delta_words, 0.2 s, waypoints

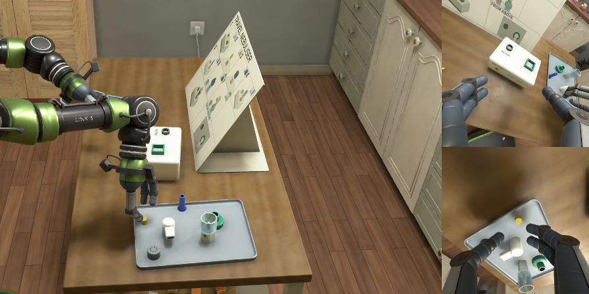R -126 912 984, 15 99 4, 28 -8 96, 36, tips 0 -27 146, 12 26 146, -12 26 146. L -238 829 1233, 70 71 0, 34 -33 -88, 90, tips 0 54 146, 12 -53 146, -12 -53 146. Base. Camera 980, 4 59 80, 100 -6 0

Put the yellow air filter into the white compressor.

R right 1 down 9 away 11 tipnear 3 ccw 8 tipleft 8 open 1t500499500i500500500m500500500 L right 0 close 1t500500499i500500500m500500500 B500500500
